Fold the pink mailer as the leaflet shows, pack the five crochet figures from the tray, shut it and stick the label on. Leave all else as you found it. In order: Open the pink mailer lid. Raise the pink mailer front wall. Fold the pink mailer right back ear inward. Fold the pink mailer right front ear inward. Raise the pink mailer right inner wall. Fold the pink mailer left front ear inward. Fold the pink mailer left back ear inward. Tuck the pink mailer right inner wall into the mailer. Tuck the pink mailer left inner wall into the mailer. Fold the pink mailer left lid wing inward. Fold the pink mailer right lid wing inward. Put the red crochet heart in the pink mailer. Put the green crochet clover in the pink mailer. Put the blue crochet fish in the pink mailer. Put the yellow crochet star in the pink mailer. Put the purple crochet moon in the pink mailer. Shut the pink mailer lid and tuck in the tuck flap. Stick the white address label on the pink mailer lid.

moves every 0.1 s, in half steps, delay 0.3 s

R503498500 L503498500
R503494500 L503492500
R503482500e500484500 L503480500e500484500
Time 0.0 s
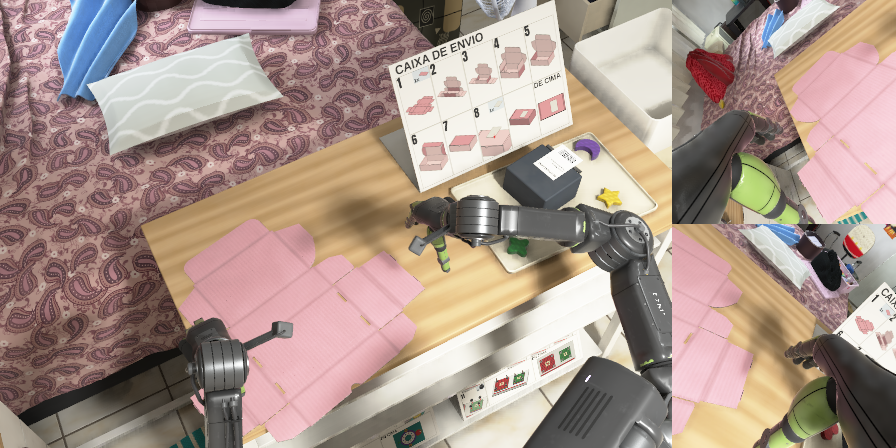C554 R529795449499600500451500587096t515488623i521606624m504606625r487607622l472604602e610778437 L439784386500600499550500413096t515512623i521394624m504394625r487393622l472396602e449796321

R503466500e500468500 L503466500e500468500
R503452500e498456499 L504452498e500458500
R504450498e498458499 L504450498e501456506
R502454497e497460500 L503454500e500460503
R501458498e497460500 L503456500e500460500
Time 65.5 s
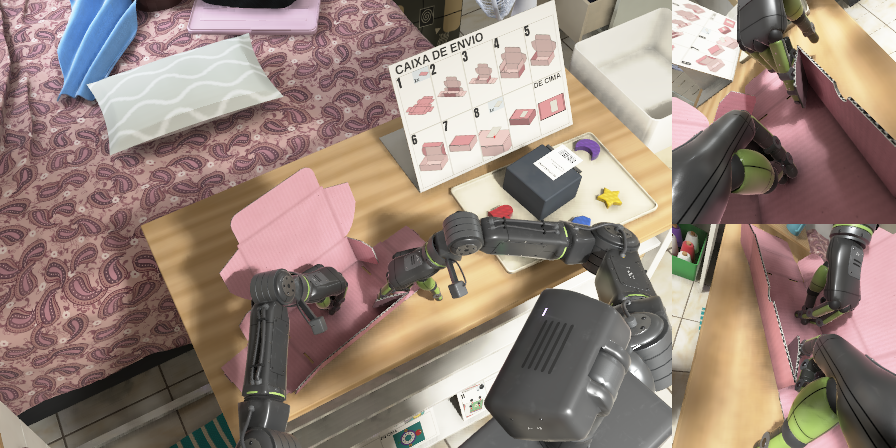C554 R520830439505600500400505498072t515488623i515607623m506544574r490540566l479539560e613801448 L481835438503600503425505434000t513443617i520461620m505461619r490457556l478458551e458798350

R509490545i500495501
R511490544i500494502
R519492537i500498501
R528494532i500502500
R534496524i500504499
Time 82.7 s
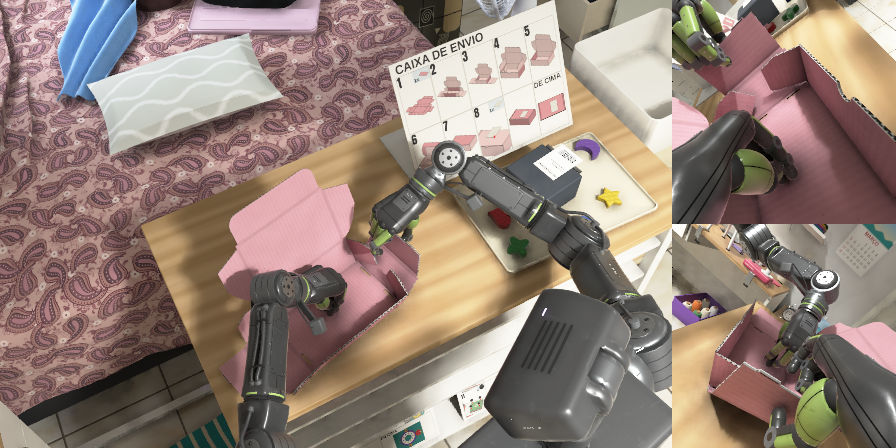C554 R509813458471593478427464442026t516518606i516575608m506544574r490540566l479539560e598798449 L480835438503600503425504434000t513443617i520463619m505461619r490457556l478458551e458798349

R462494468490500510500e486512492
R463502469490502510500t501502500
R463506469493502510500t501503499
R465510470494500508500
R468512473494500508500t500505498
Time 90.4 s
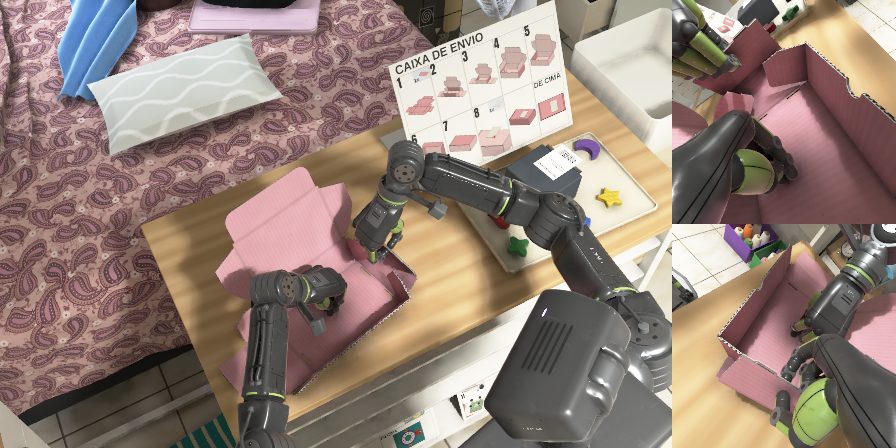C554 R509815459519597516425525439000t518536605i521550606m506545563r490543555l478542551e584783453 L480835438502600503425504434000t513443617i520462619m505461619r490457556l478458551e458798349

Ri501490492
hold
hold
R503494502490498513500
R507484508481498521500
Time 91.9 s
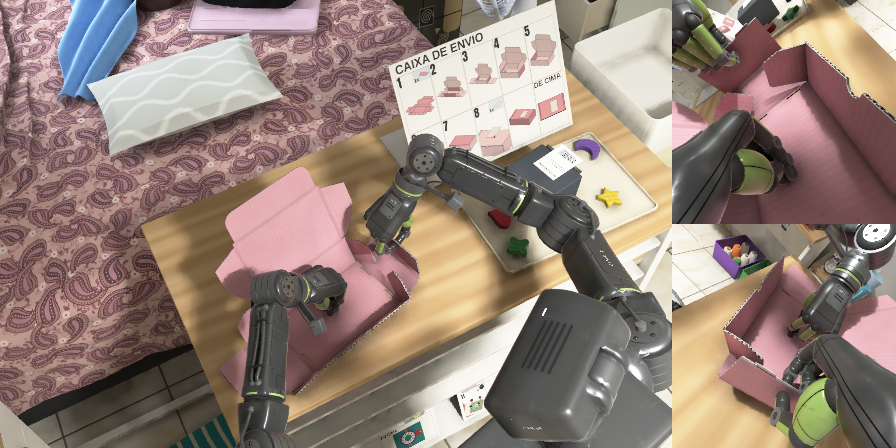C554 R513815462505600505422507437000t518535606i520550606m506545563r490543555l478542551e592787453 L480835438503600503425504434000t513443617i520462619m505461619r490457556l478458551e458798349

Rt500496501i500503501
Rt500494501i500505500
Rt498483500i497521500m500499505r500498504l501498503
Rt499487501i497519501m500498507l500499503
Rm500498507r500498507l501498505
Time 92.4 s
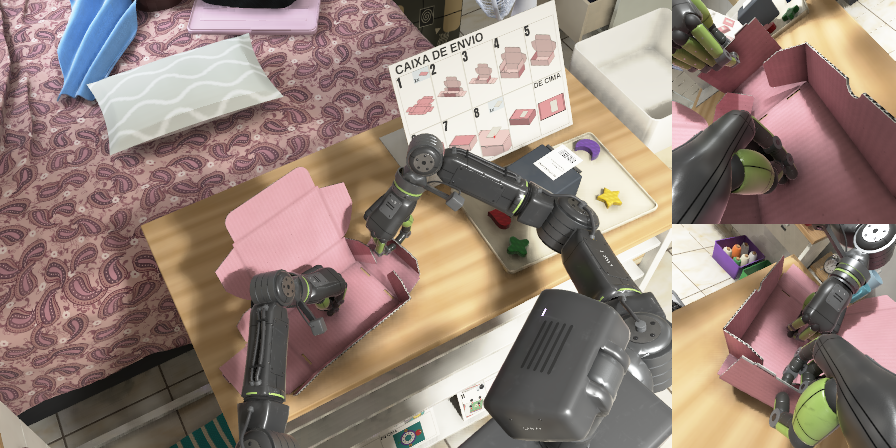C554 R513815462505600505422507438001t518533606i520552607m506545563r490543555l478542551e592788453 L480835438503600503425504434000t513443617i520463619m505461619r490457556l478458551e458798349

Rt500501500m500500506r500500504l500499503
Rm500500504r500500502
Rm500500503r500500502l500500502
Rr500500502
R500494500m500500501
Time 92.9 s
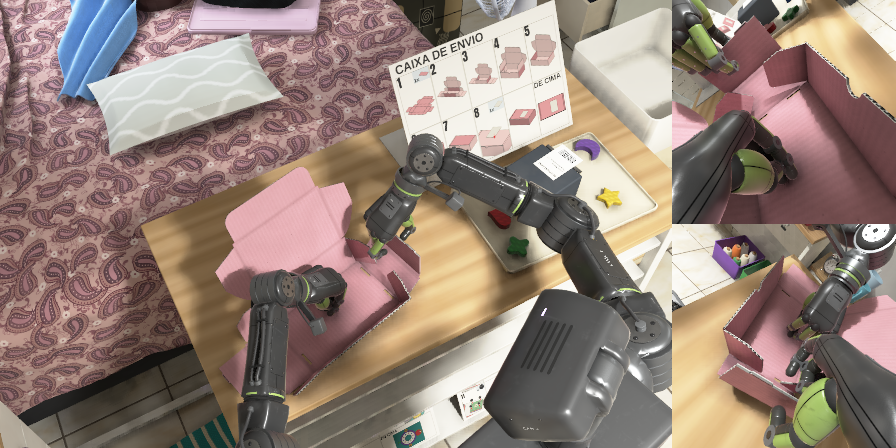C554 R513815462505600505422507438022t517520607i517571608m506544572r490541562l478540556e592788453 L480835438503600503425504434000t513443617i520463619m505461619r490457556l478458551e458798349

R500472500r500500502l501500501
R500448500l501500501
R498438499
R498440499r500499501l500500501
R500462500
hold
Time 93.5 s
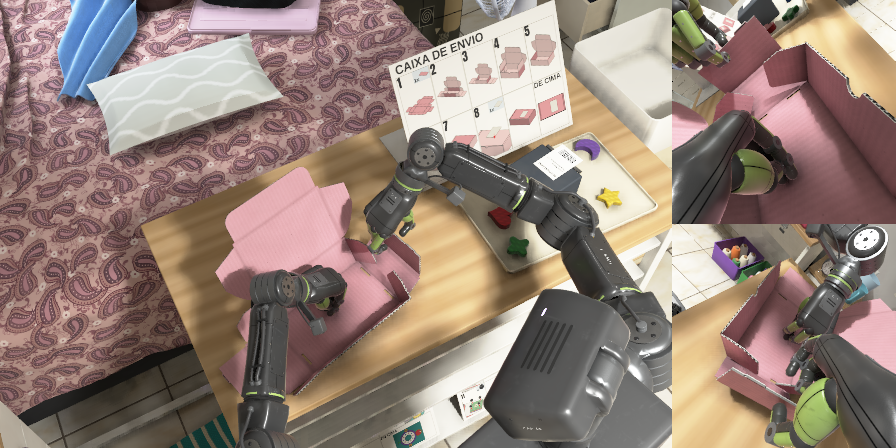C554 R513810462505600505422507438020t517522607i517571608m506543574r490541565l479539559e591785454 L480835438503600503425504434000t513443617i520463619m505461619r490457556l478458551e458798349

hold
hold
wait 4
L499488489
R495498496497500500500 L496446482497496500500
R472490471492500507500 L488418463500488500500i499504498e464470468
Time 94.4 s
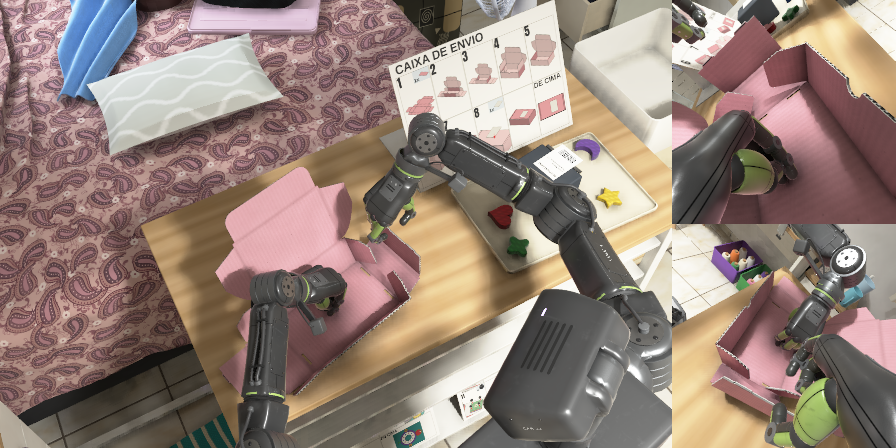C554 R513802462505600505422507438020t517522607i517571608m506543574r490540566l478539559e589781454 L480835438503600503425504434000t513443617i520463619m505461619r490457556l478458551e458798349

R447484441490500513500 L476412439499482502500
R432500428493500510500e461512488 L471424422497476500500
R431524429496500505500e458516485 L468432420497474500500
R438548437500500500500 L467448419496470502500
R447556444501500498500 L468460420495468504500
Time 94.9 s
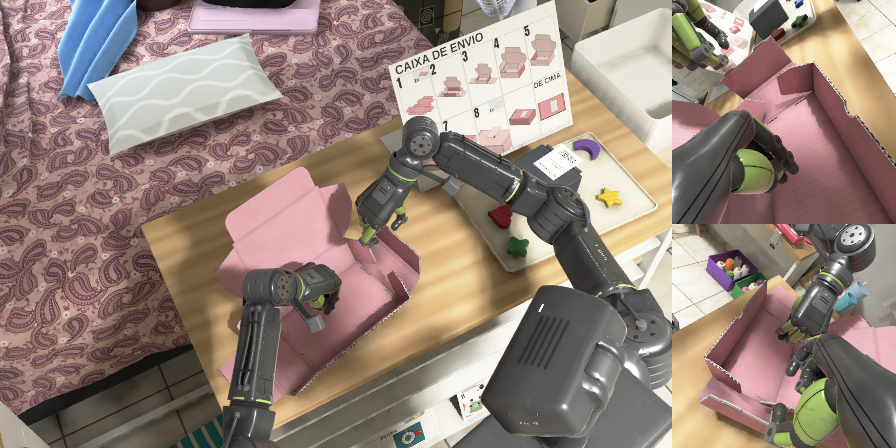C554 R507801457501600500422501437020t517522607i517571608m506543574r490540566l478539559e586782454 L477822430501600502430502428000t513442617i522457622m505460620r490457556l478458551e451793342

R468536466503500500500 L473476424493466502500
R493512487 L478490427494464501500
L478496430494462501500
R504498501 L479498436493466502500
L488500460496480502500
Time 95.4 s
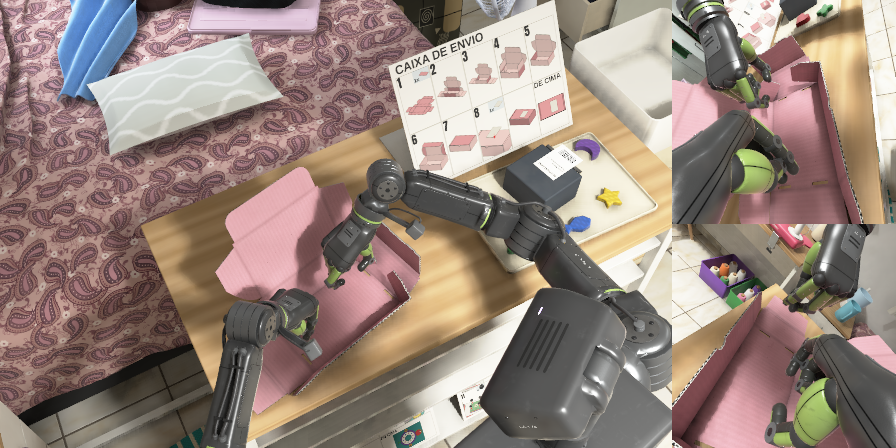C554 R491811441501600499422500437020t517522607i517571608m506543574r490540566l478539560e577788449 L469809409499600499453498411000t513442617i522457622m505460620r490457556l478458551e442788321

L498500486
hold
hold
hold
hold
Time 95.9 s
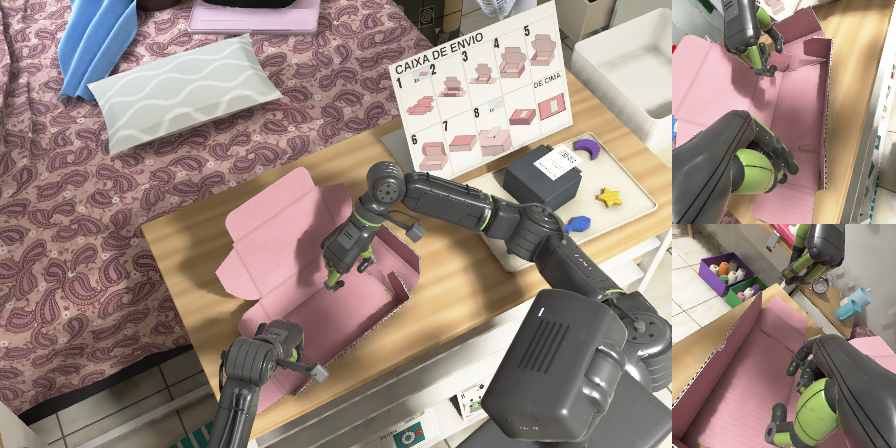C554 R491811441500600500422500437020t517522607i517571608m506543574r490540566l478539560e577788449 L464809396499600496475495403000t513442617i522457622m505460620r490457556l478458551e441786307

R504496498
R506496499 L504498501
hold
hold
hold
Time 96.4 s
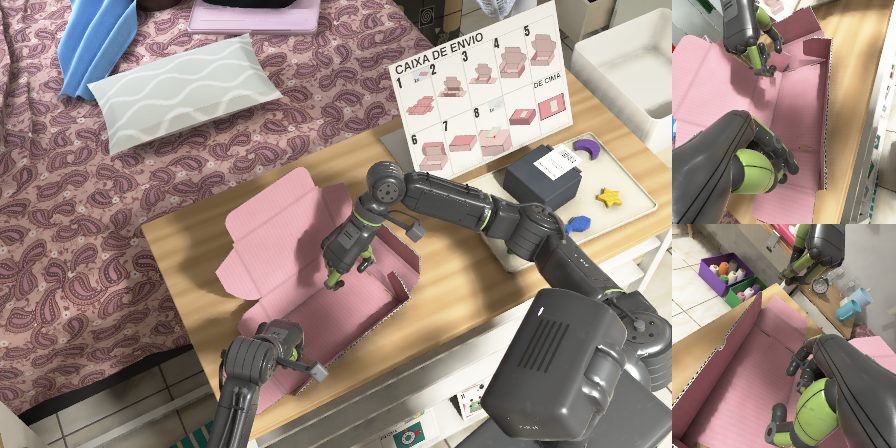C554 R492811441500600500422500437020t517522607i517571608m506543574r490540566l478539560e577788449 L464809396499600495475495403000t513442617i522457622m505460620r490457556l478458551e441786307

Ri499501501
Rt501496506i499506508m500500508
Rt502486515i501518516m499507527
Rt500474517i503528515m499533546
Rt499472510i506526507m500557541
Rt499480502i503511501m501555522
Rt498491498i504505499m501530503
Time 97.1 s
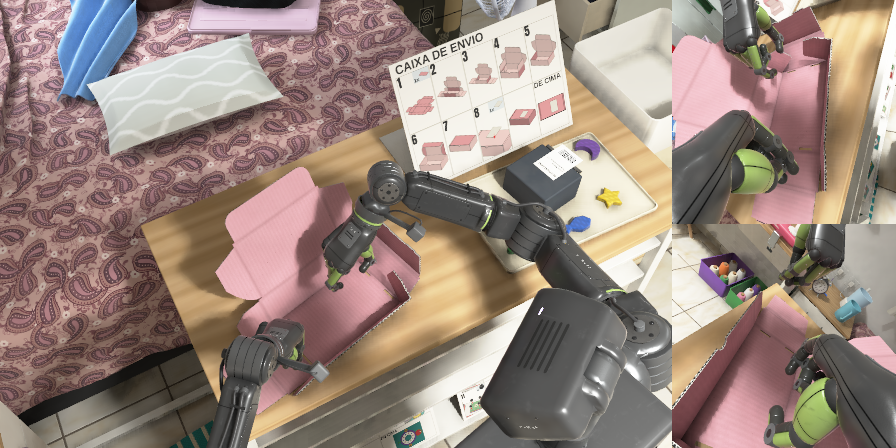C554 R492810441500600500422500437029t518517614i516580617m506543585r490540566l478539560e577788449 L465809396499600495475495403000t513442617i522457622m505460620r490457556l478458551e441786308

Rt498496499m501513500
Rm500504500
hold
Lt504494497i499503499m500501499
Lt503507504i502490504m500504493
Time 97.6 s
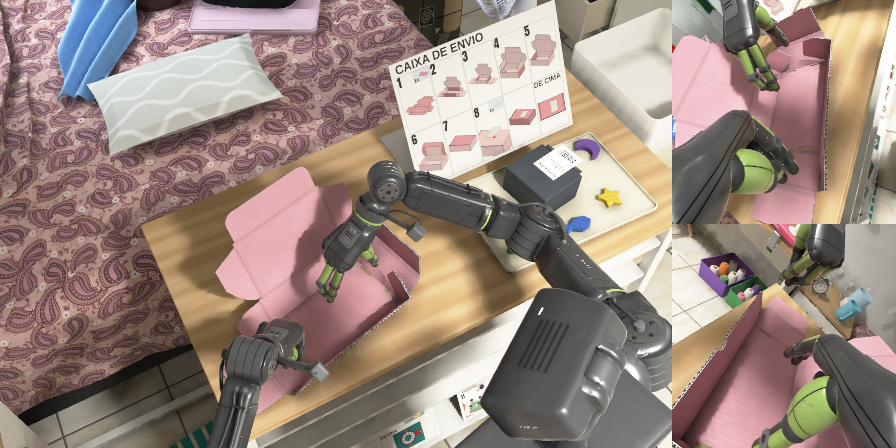C554 R492810441500600500422500437096t516489623i523605624m506603625r490540566l478539560e577788449 L465809396499600495475495403000t513442617i522457622m505460620r490457556l478458551e441786308

Lt501526509i502468507m500506482r500501502l501501501
Lt497549509i496448503m501502463r500501504
Lt497559507i492445499m501496461r500502508l500501504
Lt496555501i492464495m501494474r500501505l501502506
Lt501530496i495485496l500501504
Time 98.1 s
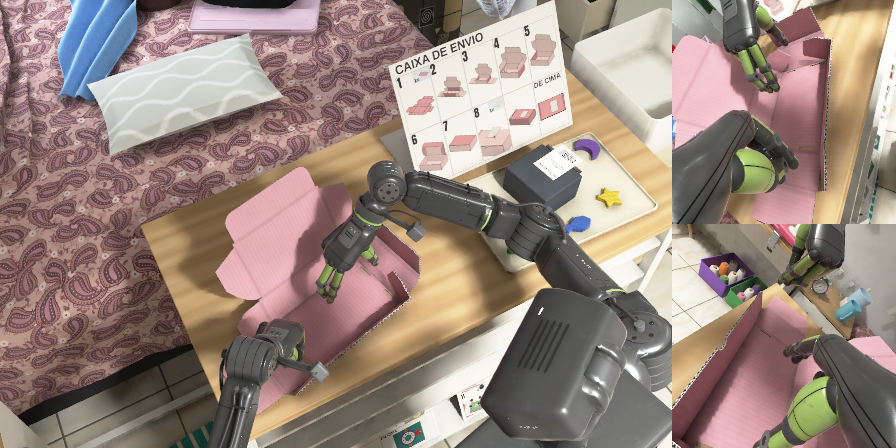C554 R492810441500600500422500437096t515488623i523606624m506606625r490540566l478539560e577788449 L465809396499600495475495403000t515443618i523451625m505461614r490458556l478458551e441786308

Lt503516497m500497497r500500502l500500503
Ll500500502
Lr500500502l501501502
Lr500500502l500500501
Ll500500501
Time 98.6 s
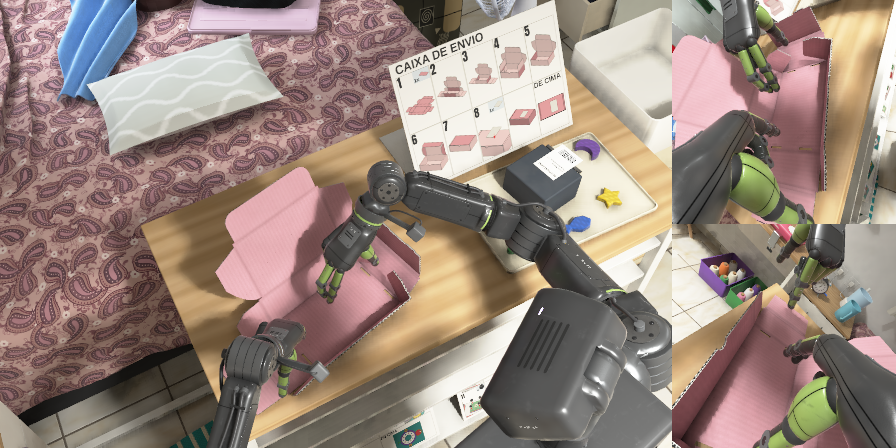C554 R492810441500600500422500437096t515488623i523606624m506606625r490540566l478539560e577788449 L465809396499600495475495403070t515511623i515395624m506457575r490460564l478460557e441786308

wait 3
R498508493t500510501i500491501m500495500
R491520488499500502500
R488526486498500503500i500493501m500495500
R490526487498500503500t500506500i500495500m500495500
R490526487498500503500t500507500i500495500m500495500
R490524487t500507500m500495500
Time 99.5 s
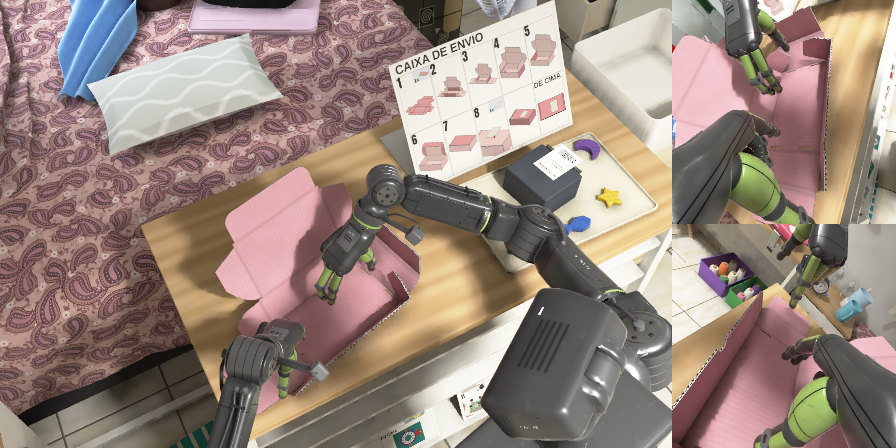C554 R491813440500600499422499437090t515495624i523598625m506602625r490540566l478539560e577789449 L465809396499600495475495403072t515513623i515395624m506456574r490460566l478461559e441786308

R493514492t500507500i500495500m500495500
R500502497t500507500i500495500m500495500
Rt500506500i500495500m500495500
Rt500505500i500495500m500495500
R503498500t500505500i500495500m500495500
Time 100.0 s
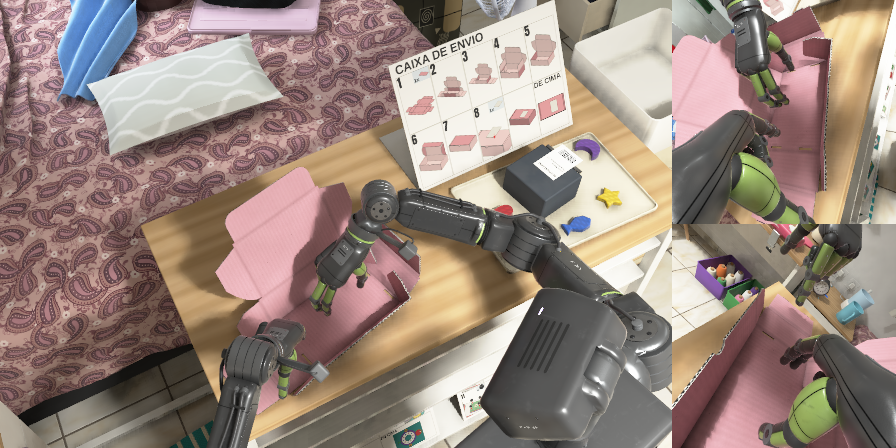C554 R487819437498600497422497437073t515505624i523591625m506595625r490540566l478539560e575793447 L465809396499600495475495403072t515513623i515395624m506456574r490460566l478461559e441786308

Ri500495500m500495500
Rt500504500i500495500m500495500
Rt500503500i500495500m500495500
Rt500503500i500495500m500495500
Rt500503500i501495500m500495500
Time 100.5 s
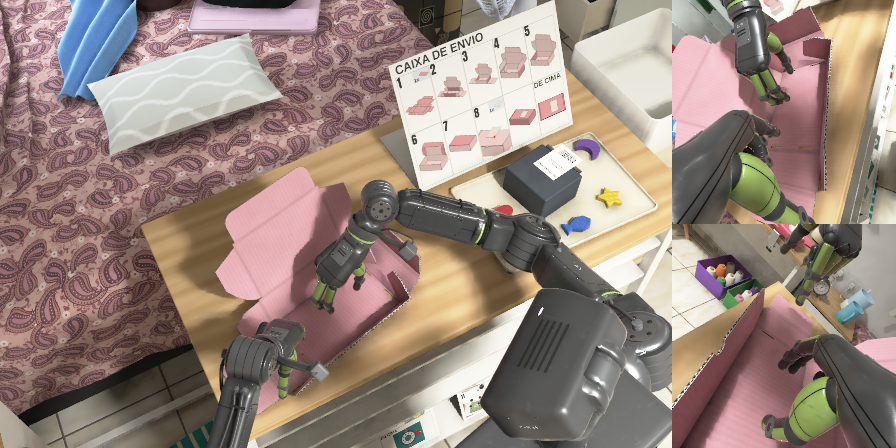C554 R487819437498600498422497437058t515513624i523584625m506588625r490540566l478539560e575793447 L465809396499600495475495403072t515513623i515395624m506456574r490460566l478461559e441786308

R501504498t500503500i501495500m500495500 L510502493500498500500
R500514497t500503500i500495500m500495500 L521506486500496500500
R501518496t500503500i500495500m500495500 L527510481500496500500
R500518497t500503500i500495500m500495500 L529510482500496500500
R500518497t500499500i500495500m500495500 L527512481500496500500
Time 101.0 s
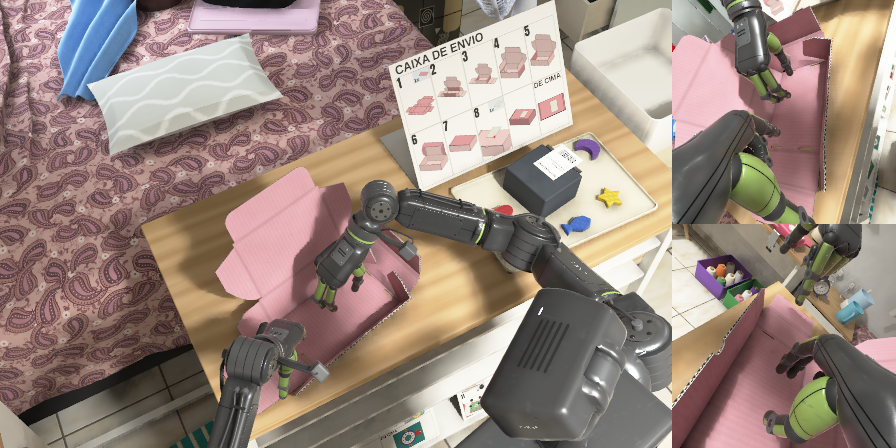C554 R487820437498600498422497437045t515518624i524575625m506579625r490540566l478539560e575793447 L465809396499600495475495403072t515513623i515395624m506456574r490460566l478461559e441786307

R500520497i500495500m500495500 L527512481500496500500
R501520498t500497500i500495500m500495500 L529510482500496500500
R503518500i500495500m500495500 L529510482498496499500
R503518500i500495500m500495500 L527512481499496502500
R503518500i500495500m501495500 L527512481499496502500
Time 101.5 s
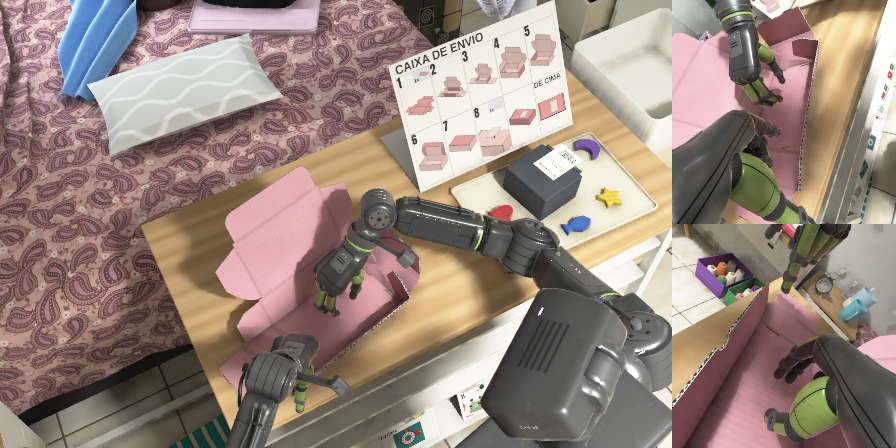C554 R487825436498600497422497437036t515520624i524568625m506572625r490540566l478539560e575796446 L471812391499600495479495402072t515513623i515395624m506456574r490460566l478461559e441788303

R501518498i500495500m501495500 L527512481500496500500
R501518498i500495500m500495500 L526510482
R503520500i500495500m500495500 L520506487500498500500
R503520500i500494500m500495500
R503524500i500494500m500495500
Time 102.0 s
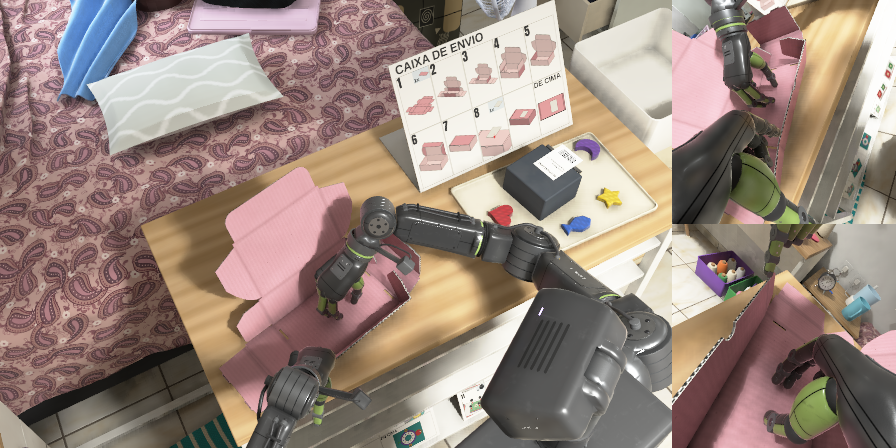C554 R486831436498600497422497437029t515517624i524560626m507564625r490540566l478539560e576798445 L479816386499600495483495402072t515513623i515395624m506456574r490460566l478461559e442789300

R503532500i500495500m500494500
R504536501m500494500
Rt500505500m500499499
Rt500514499i498495498m499497498r500500499l501500499
Rt501522497i497492496m499494496r500500497l501500497
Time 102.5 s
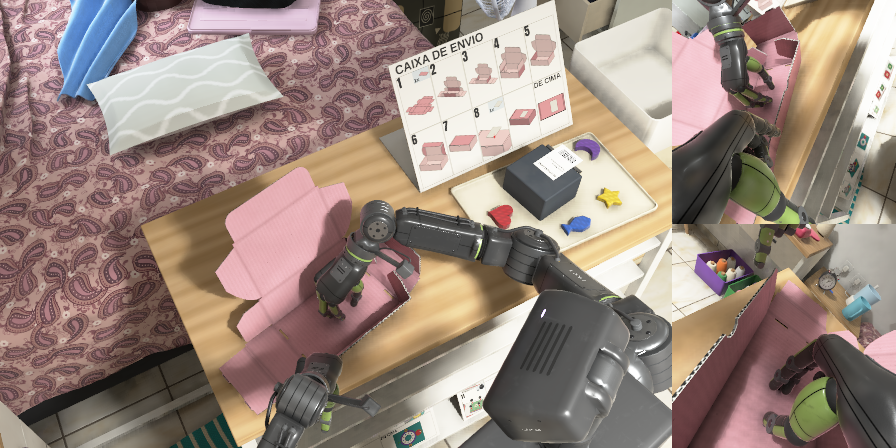C554 R486832436497600498422496437024t516515624i524552626m506556626r490540566l478539560e575799444 L482817384499600495484495401072t515513623i515395624m506456574r490460566l478461559e442790299

Rt501526495i497490495m499492496
Rm500494497r500500497
R501534496t501521496r500500497l500500498
Rm500498500l501500498
Rt500518497i500500501m500498500r500500497l501501498 L494502501
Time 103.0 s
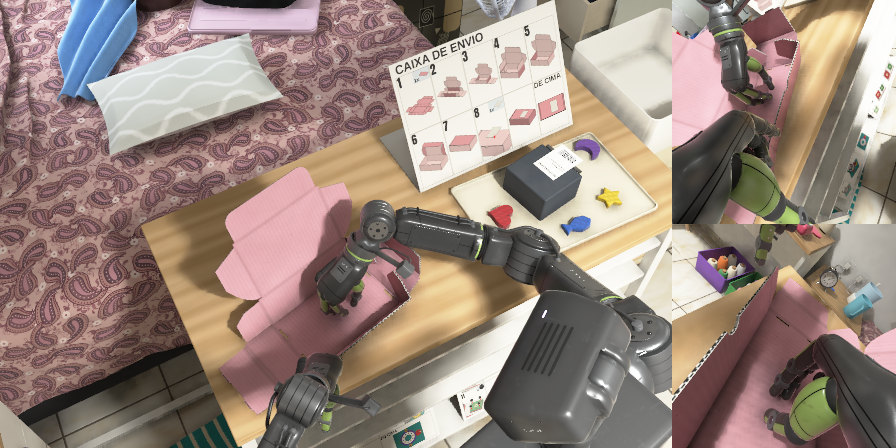C554 R487833437498600499422498438013t516519624i522545623m506549623r490540564l479539558e575799444 L482817384499600495484495401072t515513623i515395624m506456574r490460566l478461559e442790300

Rt500519496m500498500r500501497l500501498 L492502501
Rt501521496m500498500l500500498 L492502501
Rt501522495i500499499r500501497l500500498
Rl500501498
Rm500499500r500501498
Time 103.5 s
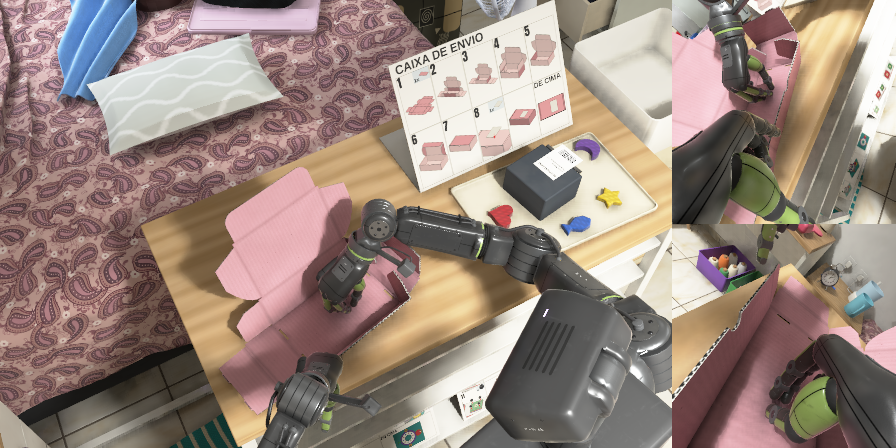C554 R487833437499600500422499438004t516524623i521542622m506543621r490540560l479540554e576799444 L482817384499600495484495401072t515513623i515395624m506456574r490460566l478461559e442790299

Rr500501499l500501499
Rr500501499
Rr499501499 L496500502
Rr499501499
hold
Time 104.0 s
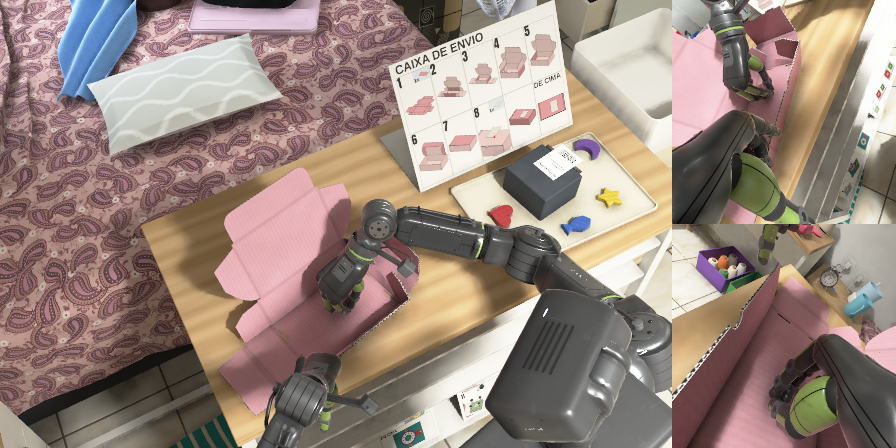C554 R487833437498600499422498438000t516531622i522542622m506542621r490542556l478542551e576799444 L481817384499600495484495401072t515513623i515395624m506456574r490460566l478461559e442789299

Rr500501500
hold
L496506502
L491530505
L484550511
L479540517
L476516524
Rt501512497i499498499 L474498528
L479492524
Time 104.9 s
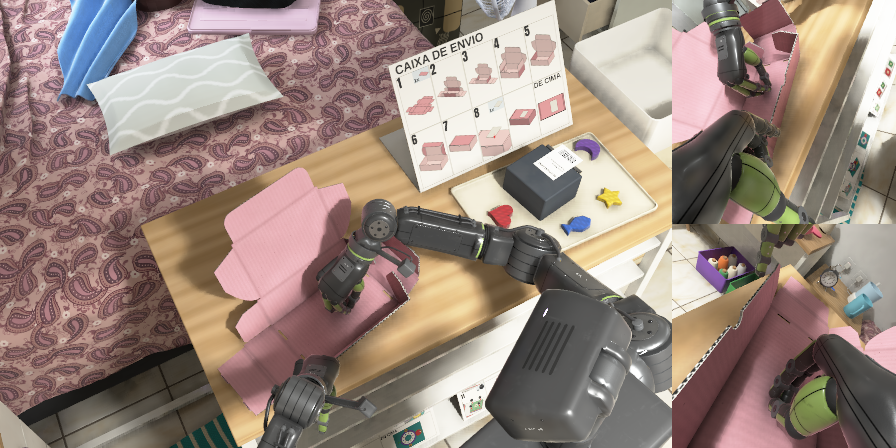C554 R487833437498600499422498438000t516531622i522542622m506542621r490543556l478542551e576799444 L480821385499600495484495401072t515513623i515395624m506456574r490460566l478461559e443792298

L495498506
L508506486i499497499
L511512473
L500514467i500499500
L478514463
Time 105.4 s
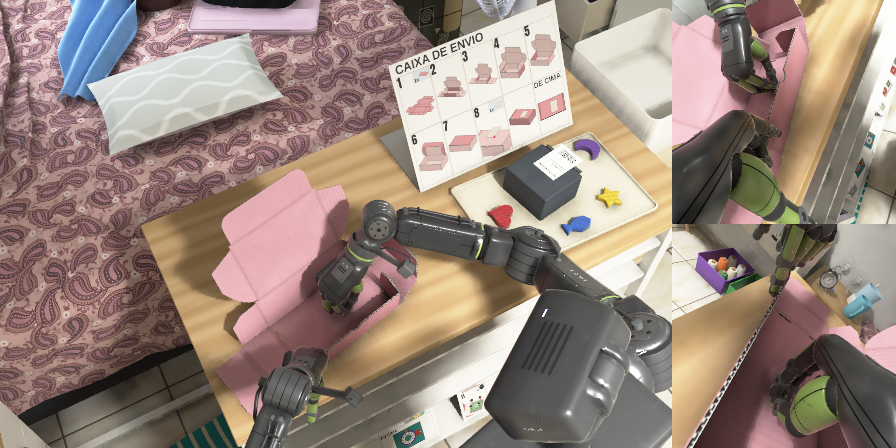C554 R487833437498600498422497437000t516535621i522544623m506542621r490543556l478542551e576799444 L475824390499600495484495401071t515513623i515396624m506456574r490460566l478461559e443793301

L458512460
L449512458
L448510465
L454502495
L459492527
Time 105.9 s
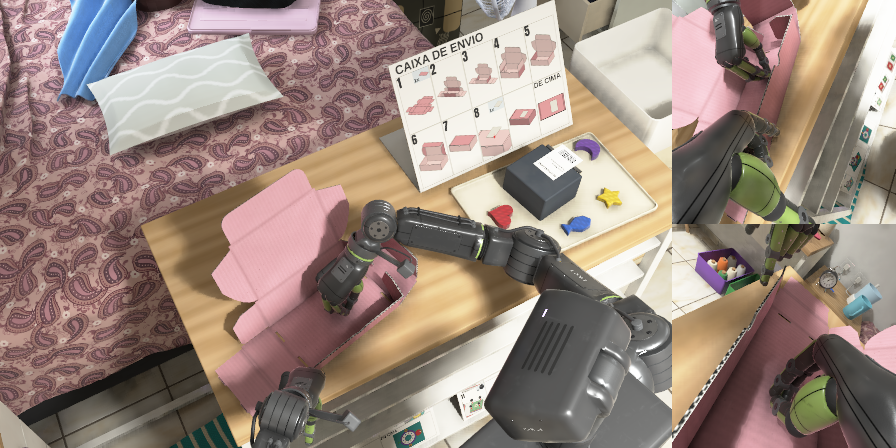C554 R487833437498600498422497438000t516535621i522544623m506542621r490543556l478542551e576799444 L472828381499600495484495401072t515513623i515394624m506456574r490460566l478461559e444789289

L466490544e489510540
L473490552
L483496555
L493500555
L504504554i499498499
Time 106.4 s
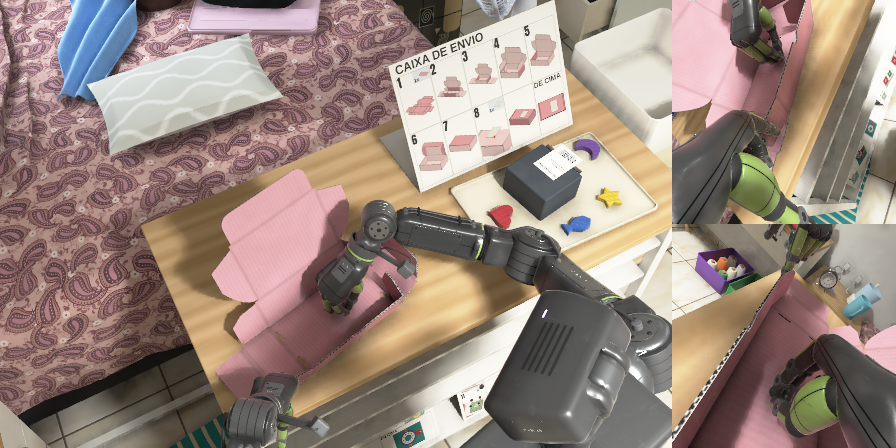C554 R487833437498600498422497438000t516535621i522544623m506542621r490543556l478542551e576799444 L461828381499600495484495401072t515513623i516395624m506456574r490460566l478461559e444787287

L517506551i499497499
L530508543
L539510535i500497499
L546508523
L547508511
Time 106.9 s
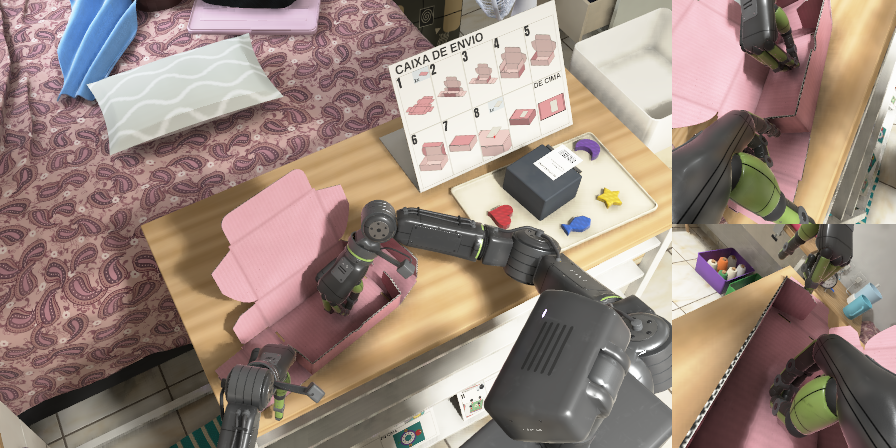C554 R487833437498600498422497438000t516535621i522544623m506542621r490543556l478542551e576799444 L460828395499600495484495401072t515513623i515396624m506456574r490460566l478461559e443792302

L543506503i501499499
L534506498
L520504497
L501502498i501497499
L477496500
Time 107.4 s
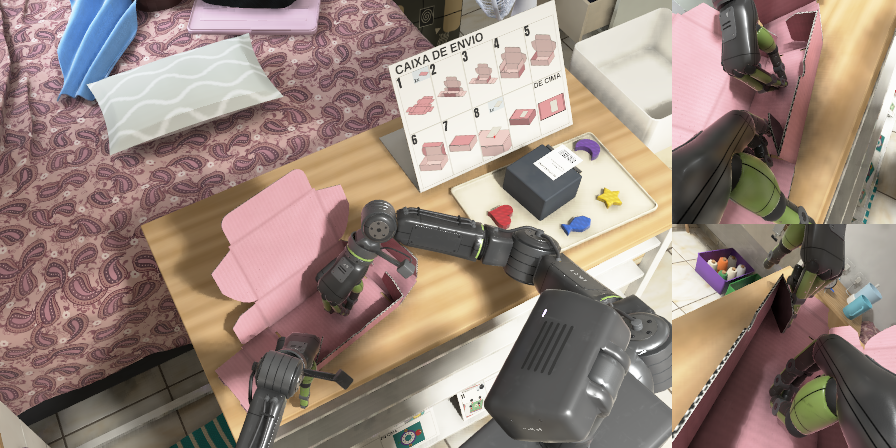C554 R487833437498600498422497438000t516535621i522544623m506542621r490543556l478542551e576799444 L472830400499600495484495401073t515513623i514394623m506456574r490460566l478461559e444796309

L460492499i501496499
L454492497i501497499
L456492494
L458492485i500501500
L463494476
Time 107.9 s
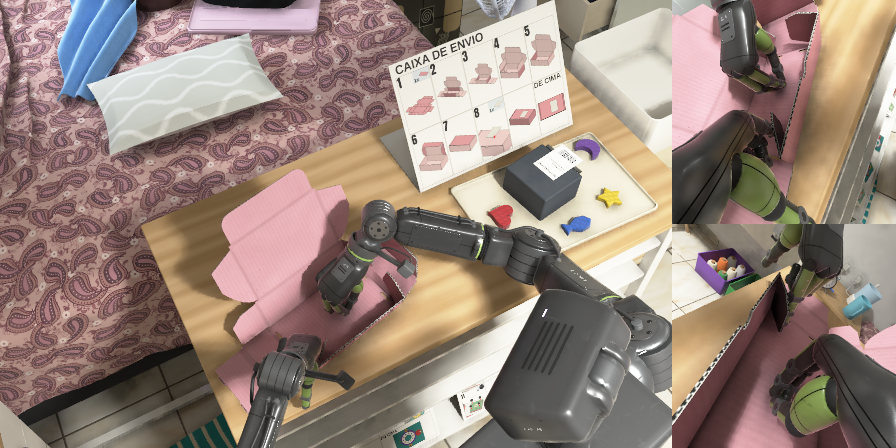C554 R487833437497600498422497438000t516535621i522544623m506542621r490543556l478542551e576799444 L471830400499600495484495401072t515513623i515395624m506456574r490460566l478461559e444795308

L469496468
L474492465
L482476468
L488456476
L494432488
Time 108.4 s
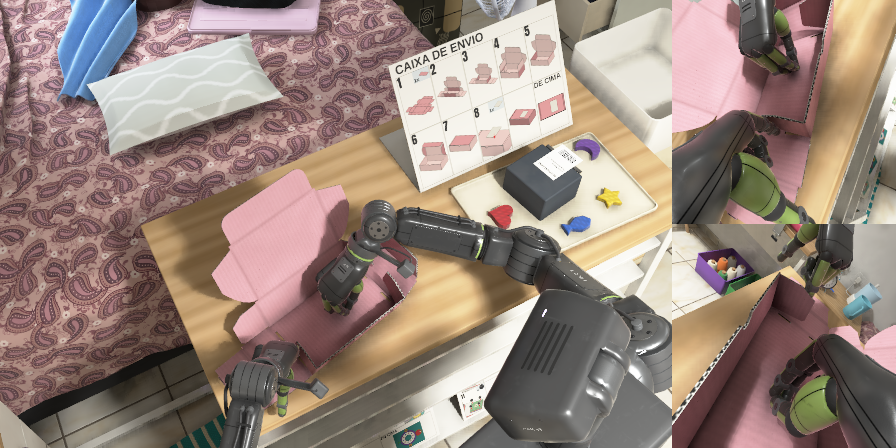C554 R487833437498600498422497438000t516535621i522544623m506542621r490543556l478542551e576799444 L460828394499600495484495401073t515513623i516394623m506456574r490460566l478461559e443792301

L498424496
L499450502
hold
hold
hold
